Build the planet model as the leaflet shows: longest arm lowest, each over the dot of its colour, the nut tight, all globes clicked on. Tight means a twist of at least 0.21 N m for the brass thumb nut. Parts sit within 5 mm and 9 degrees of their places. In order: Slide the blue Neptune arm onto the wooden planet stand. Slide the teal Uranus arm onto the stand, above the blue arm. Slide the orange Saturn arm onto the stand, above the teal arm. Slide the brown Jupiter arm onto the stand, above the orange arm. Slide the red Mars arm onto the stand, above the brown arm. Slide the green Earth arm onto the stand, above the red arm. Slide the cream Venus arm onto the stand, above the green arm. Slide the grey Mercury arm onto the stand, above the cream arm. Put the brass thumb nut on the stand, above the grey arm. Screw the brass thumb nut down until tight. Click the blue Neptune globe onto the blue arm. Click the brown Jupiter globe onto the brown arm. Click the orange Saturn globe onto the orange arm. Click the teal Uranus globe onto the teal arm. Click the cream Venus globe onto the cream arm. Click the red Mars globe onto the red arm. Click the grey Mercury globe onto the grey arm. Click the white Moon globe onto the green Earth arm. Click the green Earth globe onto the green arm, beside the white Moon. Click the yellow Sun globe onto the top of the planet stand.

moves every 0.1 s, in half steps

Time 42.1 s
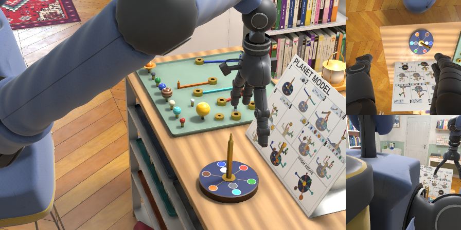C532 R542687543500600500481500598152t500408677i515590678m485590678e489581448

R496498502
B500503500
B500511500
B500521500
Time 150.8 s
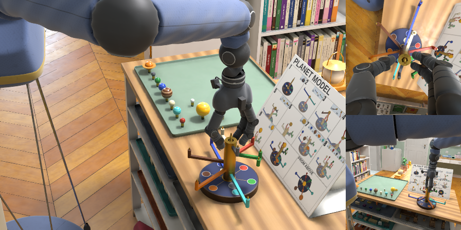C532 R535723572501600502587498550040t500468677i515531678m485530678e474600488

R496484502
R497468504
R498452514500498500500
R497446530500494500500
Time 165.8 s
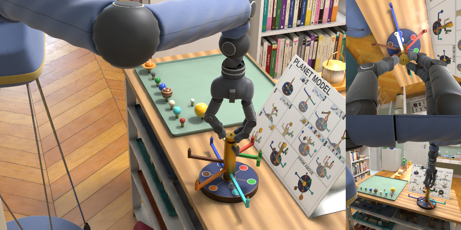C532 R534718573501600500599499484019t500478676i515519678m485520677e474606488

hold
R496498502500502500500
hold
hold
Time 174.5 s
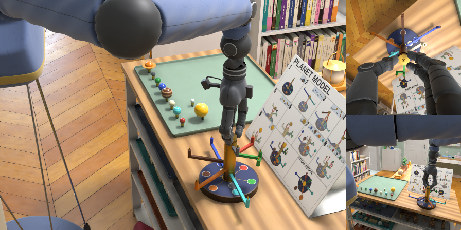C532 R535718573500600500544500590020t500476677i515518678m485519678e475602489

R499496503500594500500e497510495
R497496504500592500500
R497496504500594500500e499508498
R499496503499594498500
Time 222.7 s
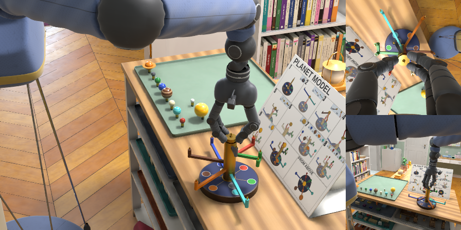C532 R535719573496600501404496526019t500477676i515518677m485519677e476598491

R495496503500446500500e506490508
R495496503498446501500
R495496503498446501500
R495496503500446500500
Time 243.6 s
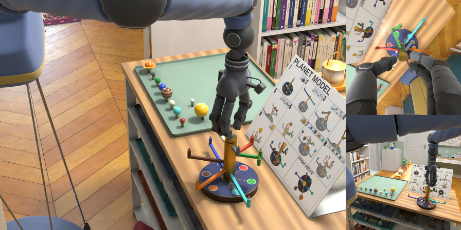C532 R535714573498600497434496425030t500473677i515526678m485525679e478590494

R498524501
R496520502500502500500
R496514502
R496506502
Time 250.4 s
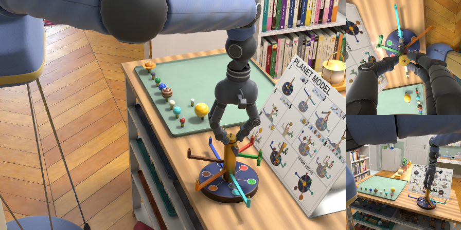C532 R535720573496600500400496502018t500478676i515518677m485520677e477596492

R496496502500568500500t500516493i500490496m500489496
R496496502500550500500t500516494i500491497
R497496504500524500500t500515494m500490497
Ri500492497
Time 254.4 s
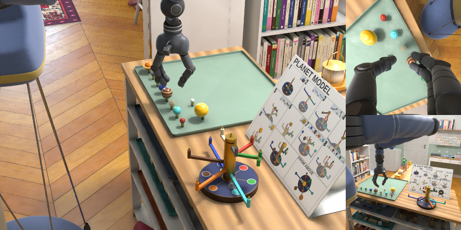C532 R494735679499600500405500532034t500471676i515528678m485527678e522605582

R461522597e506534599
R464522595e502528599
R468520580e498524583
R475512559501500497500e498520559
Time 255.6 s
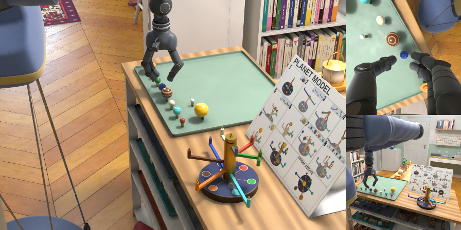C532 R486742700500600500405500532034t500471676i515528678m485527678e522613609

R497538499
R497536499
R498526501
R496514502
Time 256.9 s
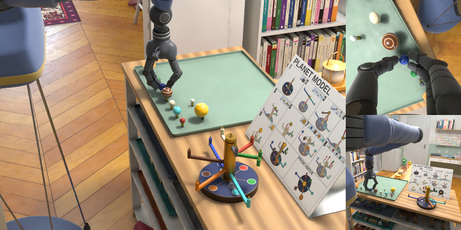C532 R486750700500600500405500533020t500478676i515520678m485521678e522620609

Rt500504500i500496500m500496500
Rt500499500i500495500m500496500
Rt500502499i500498499m500499499
Rt500506498i500496499m500497499
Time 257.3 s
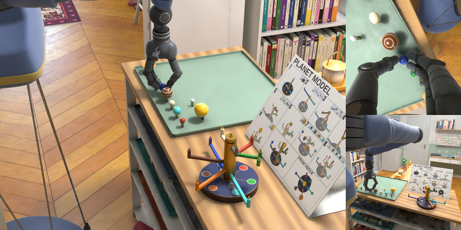C532 R485750700500600500405500532019t500478677i515517678m485519678e522620609

R499500503t500511496i500495498m500495498
Rt500509497i500495498
R496494502i500494498m500494498
R496488502
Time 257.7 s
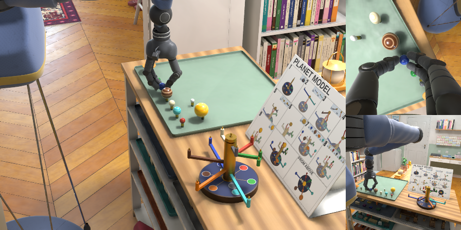C532 R485750700500600500405500532016t500480676i515518678m485520678e522620609

R498480501
R498472501
R498470501
R499472503e499482498
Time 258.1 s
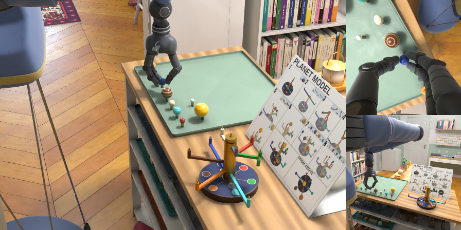C532 R485744700500600500405500532016t500480676i515518678m485520678e522616608

R499482503e500484500
R498490501
Rt500508498i500493498m500493498
Rt500508497
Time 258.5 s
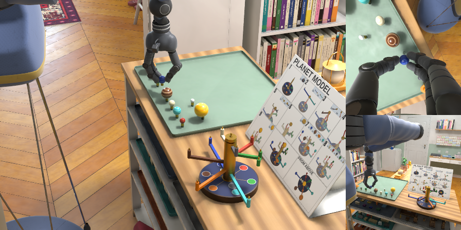C532 R486743700500600500405500532016t500480676i515517678m485519678e522614609

Rt500509497i500493497
R499488498
R501474493
R510464471
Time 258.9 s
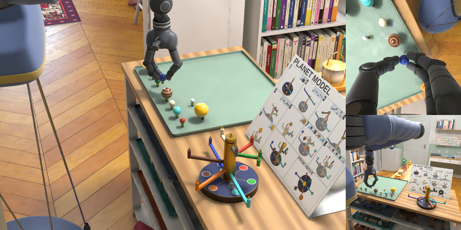C532 R486739698500600500405500532016t500480676i515517678m485519678e522612607

R523462442
R535468421
R539478412e497478394
R539488407e493484394
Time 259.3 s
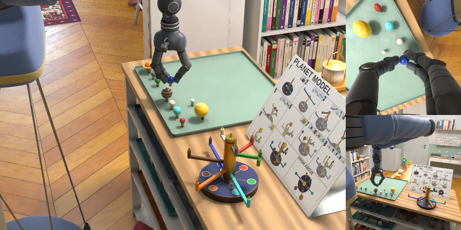C532 R494734681500600501405500532016t500480676i515517678m485519678e522607588

R541492406498502501500e489488392
R541494406e485492396
R541498406498500501500e481494393
R540498405e477496398
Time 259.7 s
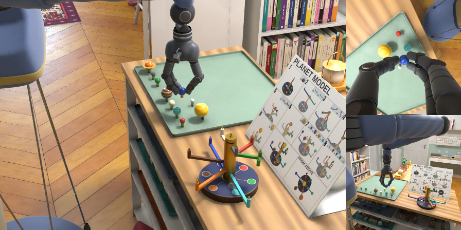C532 R504734660500600500406500533016t500480676i515517678m485519678e519604565

R540496405e472494398
R540496405e469496400
R538498406e466500403
R541498406e463502407
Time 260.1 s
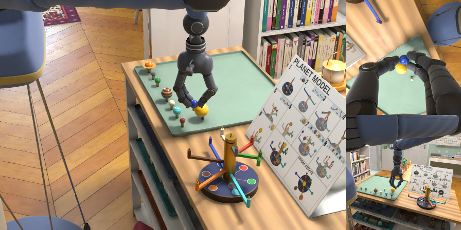C532 R514733639500600500406500533016t500480676i515517678m485519678e512603543

R541498406e460500408
R540498409e459498416
R537498413e460500422
R531496427e466502439
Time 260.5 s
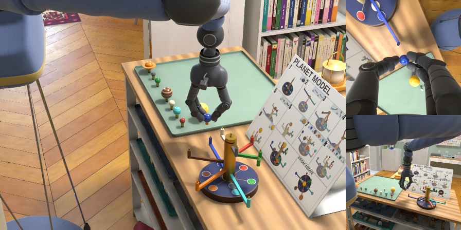C532 R523733619500600501406499533016t500480676i515517678m485519678e504602525

R521496447e474502457
R511498472e486502476
hold
R498498501
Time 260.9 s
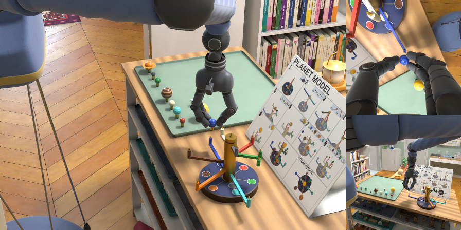C532 R525733614500600500406500533016t500480676i515517678m485519678e500602519

hold
hold
R497502499
R493510495
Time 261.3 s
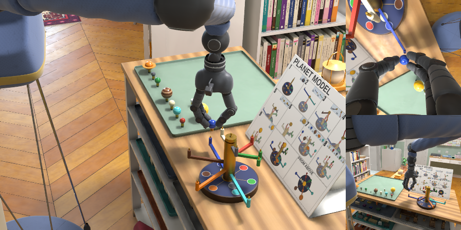C532 R525734613500600500406500533016t500480676i515517678m485519678e500602519

R491518495
R494520496
R496518500
R496512502
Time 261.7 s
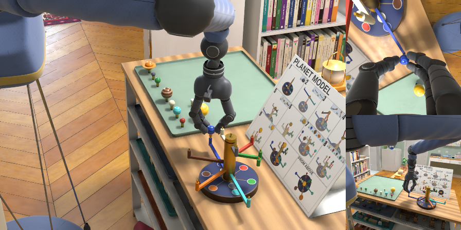C532 R524738612500600500406500533016t500480676i515517678m485519678e500605519

R496506502
hold
R498498501
hold
hold
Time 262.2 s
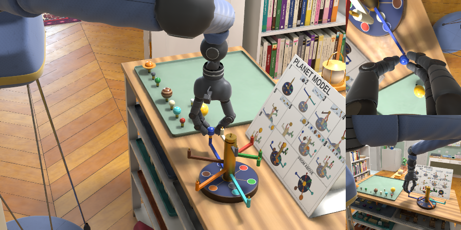C532 R524740612500600500406500533016t500480676i515517678m485519678e501606519

R499500503t500511496i500492498m500491497
R498506501t500512496m500490497
R496510502
R496514502i500492497
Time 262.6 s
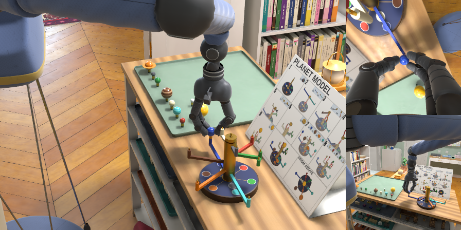C532 R524740612500600500406500533015t500480676i515517678m485519678e501607519

R496516502
hold
hold
R498500501
R498490501
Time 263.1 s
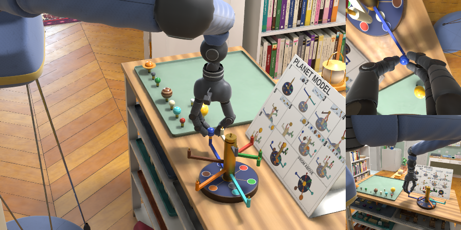C532 R524740612500600500406500533015t500480676i515517677m485519678e501607519

R496490502
hold
hold
hold
Rt500506498i500496499m500495499
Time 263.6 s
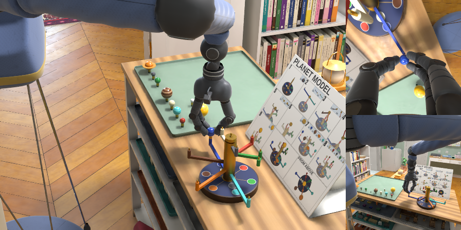C532 R524740612500600500406500533015t500480677i515517678m485519678e501607519

Rt500501500i500501500m500501500
Rt500499500i500502500m500502500
Rt500497500i500503500m500503500
Rt500496500i500504500m500504500
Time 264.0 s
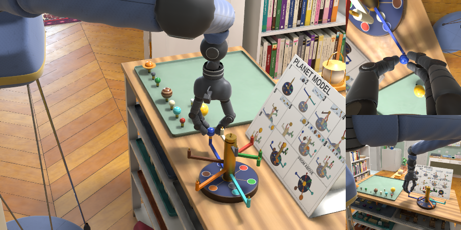C532 R524739612500600500406500533019t500478677i515518678m485521678e500606519

Rt500492500i500509500m500508500
Rt500487500i500514500m500512500
hold
Ri500508501m500507500
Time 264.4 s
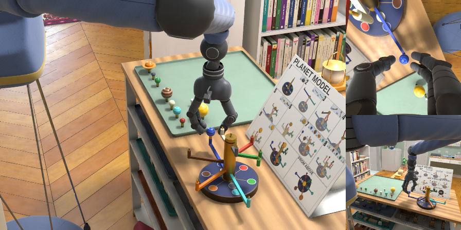C532 R524740612500600500406500533042t500467677i515530678m485531678e500606519

hold
Ri500502500
hold
R498490501
R498478501e496486495
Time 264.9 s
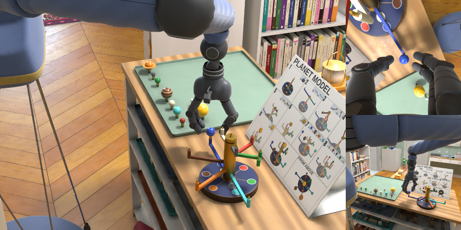C532 R524739612500600500406500533048t500464677i515534678m485534678e500606518

R496462506e496476500
R493448512
R483452533
R470470566
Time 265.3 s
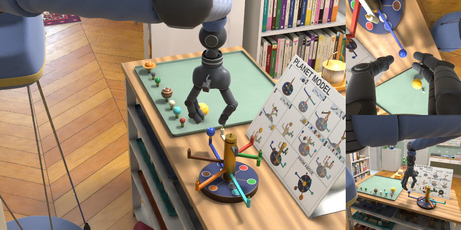C532 R523730615500600500406500533048t500464677i515534678m485534678e500601520

R459490589e541496571
R458500596e544500576
R457504594e541508580
R454508594e539510584
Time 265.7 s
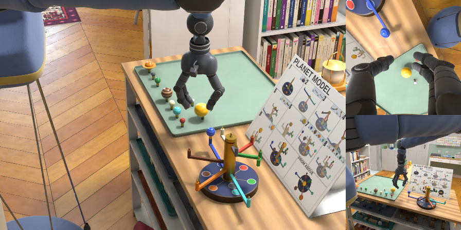C532 R514730635500600500406500533048t500464677i515534678m485534678e510600537

R454510594
R456510593
R456510593
R457510594e527516596
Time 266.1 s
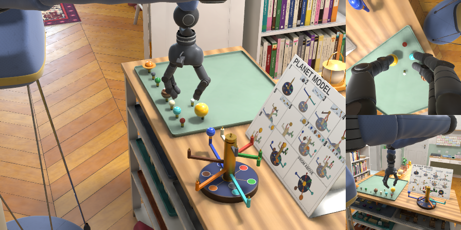C532 R504732655500600499406500533048t500464677i515534678m485534678e517603558

R456512593e523514593
R454510594e520518591
R455510591e514522593
R460510586e511520586
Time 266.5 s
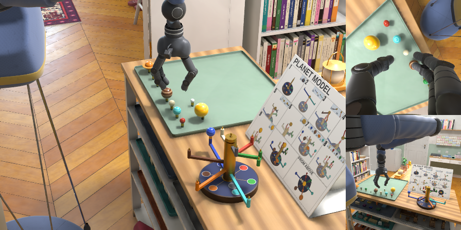C532 R495735675500600499406500533048t500464677i515534678m485534678e521606581

R466508572e507516573
R476504552
R485502532
hold
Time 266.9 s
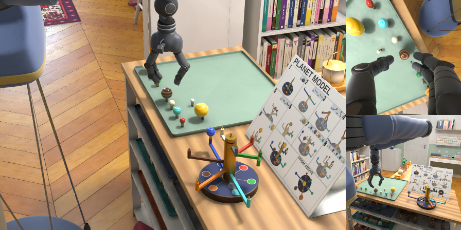C532 R490737686500600499406500533048t500464677i515534678m485534678e522608594

hold
hold
hold
R496512502
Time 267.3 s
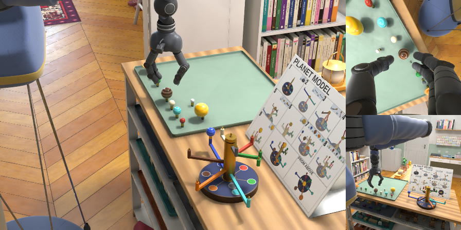C532 R490737686500600500406500533048t500464677i515534678m485534678e522609594

R498526501
R498538501
R499544503
R499538503
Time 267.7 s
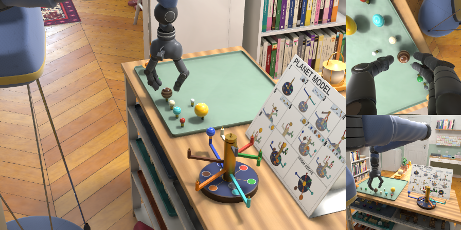C532 R490745687499600500406500533048t500464677i515534678m485534678e523615595

R498526501
hold
hold
R496498502
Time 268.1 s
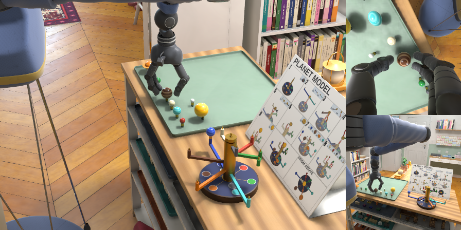C532 R490749687500600500406500533048t500464677i515534678m485534678e523617595

hold
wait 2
Rt500506500i500495500m500494500
R498498501
Rt500506500i500495500
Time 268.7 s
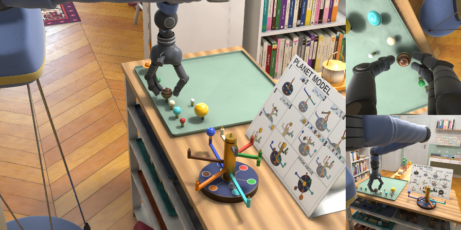C532 R490749687500600500406500533040t500468677i515531678m485531678e523618595

Rt500506500i500495500m500494500
Rt500506500i500495500m500494500
Rt500506500i500495500m500494500
Rt500500499i500495500m500500499
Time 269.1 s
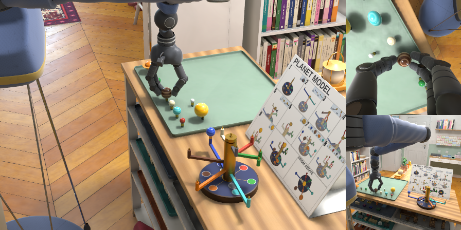C532 R490749687500600500406500533032t500473677i515527678m485527679e523618595

Rt500504498i500498499m500496498
Rt500508497i500496499m500493498
Rt500512497i500495498m500492498
R498494501t500509498i500496499m500494499
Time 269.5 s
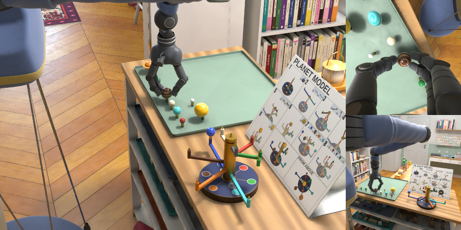C532 R490749686500600500406500533030t500473677i515526678m485526678e523618595

R498488501
R498480501i500495498m500493498
R496472502e499476498
R497470504e499476498
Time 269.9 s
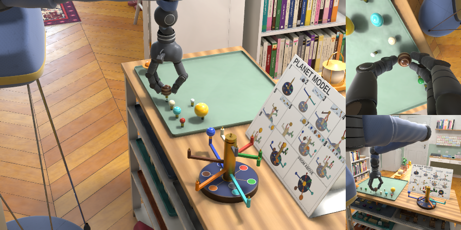C532 R490746686500600500406500533030t500474677i515526678m485527678e522614594

R499472503
R498480501
R498490501
hold
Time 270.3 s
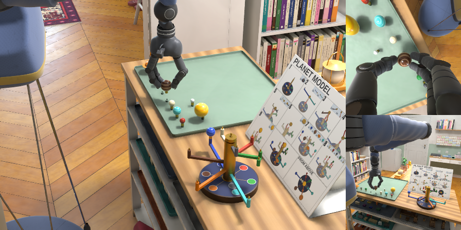C532 R490741686500600500406500533030t500474677i515526678m485527678e522612594

hold
R500494487
R504490467
R509484440
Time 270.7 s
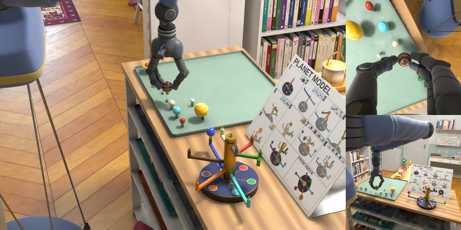C532 R491740681500600500406500533030t500474677i515526678m485527678e522611590

R511480421
R513478409e487476401
R515480404
R514478402
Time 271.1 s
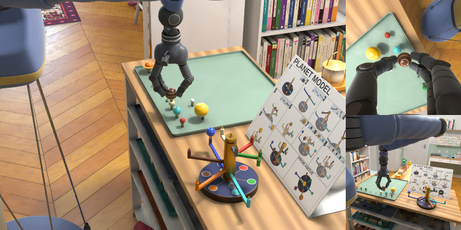C532 R494736661500600500406500533030t500474677i515526678m485527678e520606569

R512478403
R515476404e466484390
R517476403t500509497i500494499m500492498e461480392
R514478402e455482390
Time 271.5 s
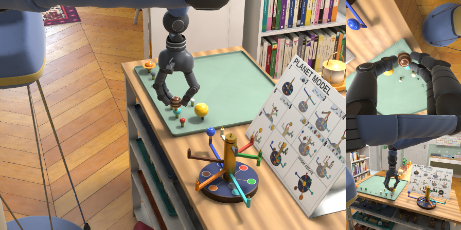C532 R499731639500600500406500533030t500474677i515526678m485527678e513603545

R514478402e450486389
R514478402i500494498e445490391
R514478402e440492396
R514476402e435492398
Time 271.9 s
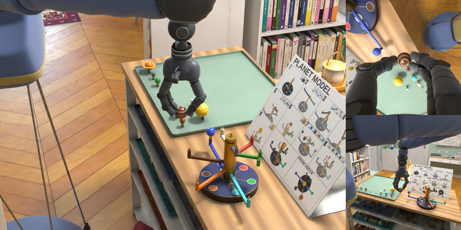C532 R502727618500600501406500533030t500474677i515526678m485527678e501600521

R513476404m500491498e430494398
R514476402t500510497i500493498e425498401
R515478404e425502410
R515478408e426506418
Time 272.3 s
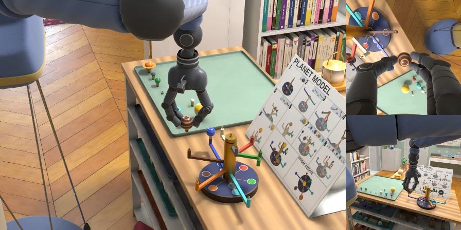C532 R506723596500600501406500533030t500474677i515526678m485527679e485599500

R512480416e430504430
R509484436
R504488458
R502490481
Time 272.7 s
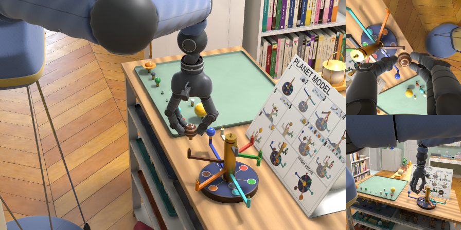C532 R509720583500600500406500533030t500474677i515526678m485527679e474599488

R500496496
hold
hold
R493504495
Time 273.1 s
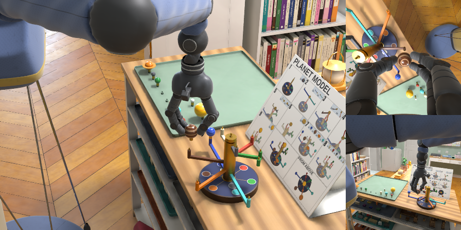C532 R509720583500600500406500533030t500474677i515526678m485527679e473599488

R489512487
R489518487
R494520492
R497518499
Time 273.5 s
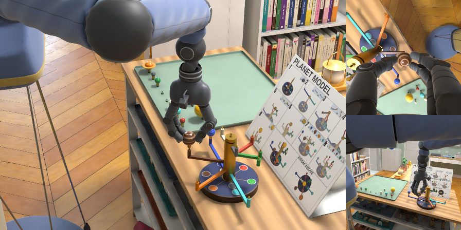C532 R507725580500600500406500533030t500474677i515526678m485527679e471602486

R499512503
R496506502
hold
hold
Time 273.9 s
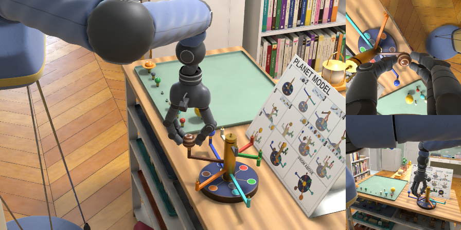C532 R507726580500600500406500533030t500474677i515526678m485527679e472603486

hold
R499502503t500512496i500491497m500489496
R499508503t500513495m500488496
R498512501
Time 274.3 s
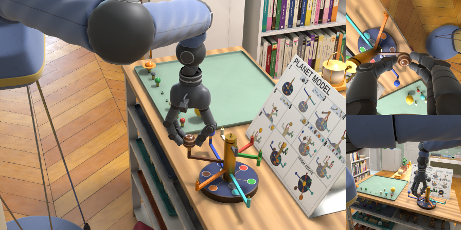C532 R507727580500600500406500533029t500474677i515525677m485526678e472603486

R496516502m500489497
Rt500513496e503504501
hold
hold
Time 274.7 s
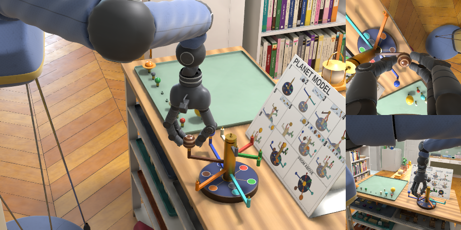C532 R507727580500600500406500533029t500474676i515525677m485526677e473603487

hold
R496500502
R496490502
R496490502
